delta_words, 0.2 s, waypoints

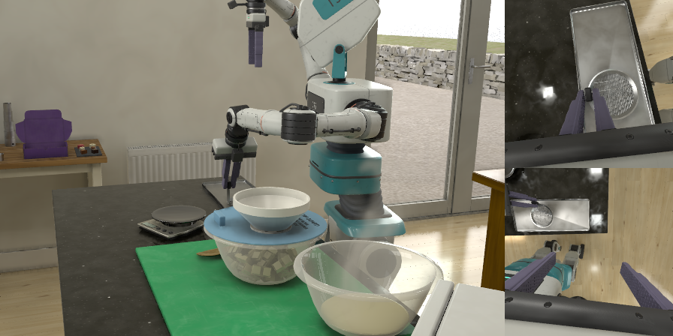R 11 155 2163, 0 100 0, -16 0 99, 128. L -69 513 1864, -13 90 41, 95 0 31, 16. Base. Camera 590, 0 24 97, 100 -1 0

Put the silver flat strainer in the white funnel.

L right 0 tipaway 0 close 16 B500500500
